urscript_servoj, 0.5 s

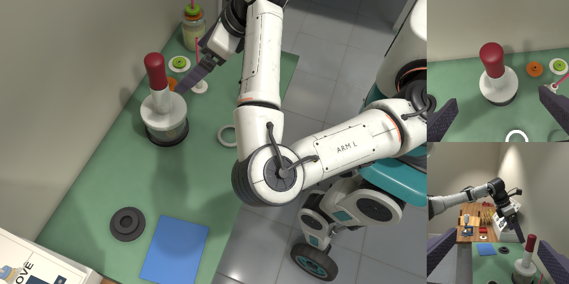R joints 49 35 1 114 -59 84 -20, 372 -109 473, 0 99 -12, 100 0 -1, 128. L joints 104 65 -77 122 -102 98 69, 480 315 304, 51 15 -85, 27 -96 0, 128. Torso joints 382. Base. Camera 125 742 897, 30 -42 -86, -82 -58 0
servoj([0.8536, 0.6172, 0.0184, 1.9871, -1.0304, 1.4668, -0.3490]) # right
rq_move(0) # right
servoj([1.8120, 1.1378, -1.3519, 2.1267, -1.7875, 1.7128, 1.2032]) # left
rq_move(0) # left
set_torso([0.382])
set_base([0.000, 0.000, 0.0000])

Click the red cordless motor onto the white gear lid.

servoj([0.8567, 0.6180, 0.0171, 1.9863, -1.0307, 1.4664, -0.3469]) # right
servoj([1.7974, 1.1432, -1.3381, 2.1421, -1.7880, 1.7165, 1.2135]) # left
set_base([0.000, 0.000, -0.0003])
